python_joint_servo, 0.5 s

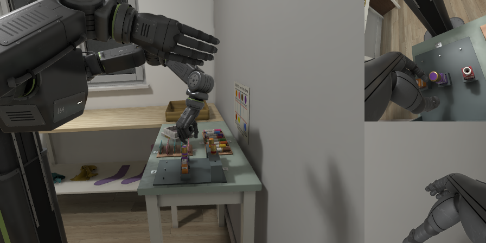R joints 61 71 -33 134 -132 72 -32, 522 -241 435, 72 66 -20, 60 -74 -29, 81, tips 13 -10 103, 18 89 104, 3 90 105, -11 90 102, -24 88 86. L joints 104 16 -124 80 130 -70 -107, 498 67 122, 26 15 -95, 87 40 30, 19, tips 14 -17 104, 13 -61 105, 6 -36 58, -8 -34 52, -18 -33 47. Torso joints 709. Base. Camera 508 -695 398, -4 96 -27, 100 3 -6
right.servo_j([1.057, 1.233, -0.572, 2.335, -2.305, 1.259, -0.561])
right.gripper.move(0.081)
right.move_thumb(0.013, -0.010, 0.103)
right.move_index(0.018, 0.089, 0.104)
right.move_middle(0.003, 0.090, 0.105)
right.move_ring(-0.011, 0.090, 0.102)
right.move_little(-0.024, 0.088, 0.086)
left.servo_j([1.809, 0.284, -2.156, 1.401, 2.273, -1.222, -1.865])
left.gripper.move(0.019)
left.move_thumb(0.014, -0.017, 0.104)
left.move_index(0.013, -0.061, 0.105)
left.move_middle(0.006, -0.036, 0.058)
left.move_ring(-0.008, -0.034, 0.052)
left.move_little(-0.018, -0.033, 0.047)
torso.move(0.709)
base.move(0.000, 0.000, 0.000)

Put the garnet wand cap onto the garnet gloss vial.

right.servo_j([1.057, 1.234, -0.571, 2.336, -2.304, 1.259, -0.561])
left.servo_j([1.718, 0.237, -2.179, 1.111, 2.258, -0.969, -1.014])
left.gripper.move(0.020)
left.move_middle(0.005, -0.036, 0.062)
left.move_ring(-0.008, -0.034, 0.054)
left.move_little(-0.018, -0.033, 0.049)
